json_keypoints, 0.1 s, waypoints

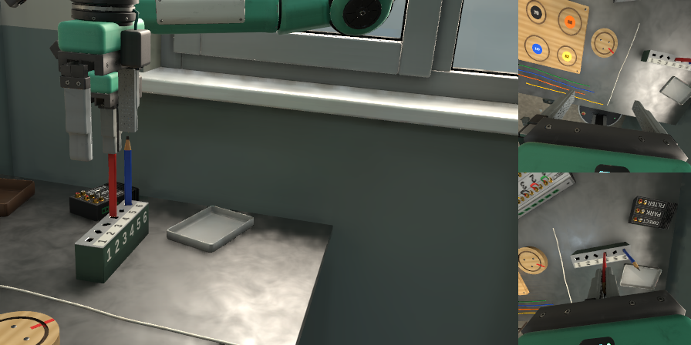R 703 -208 187, 0 0 -100, 0 -100 0, 6. L 593 54 283, 0 0 -100, 0 -100 0, 110. Camera 331 630 457, 15 -94 -32, -98 -18 6
{"right": {"points": [704.0, -208.4, 306.8, 703.5, -194.8, 186.8, 703.4, -221.0, 186.7]}, "left": {"points": [593.2, 54.3, 403.3, 593.0, -10.5, 283.2, 592.9, 119.5, 283.4]}}

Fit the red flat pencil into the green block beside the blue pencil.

{"right": {"points": [704.0, -208.3, 300.8, 703.5, -197.9, 180.8, 703.4, -217.9, 180.7]}, "left": {"points": [592.9, 55.0, 403.4, 592.9, -9.9, 283.3, 592.7, 120.1, 283.4]}}
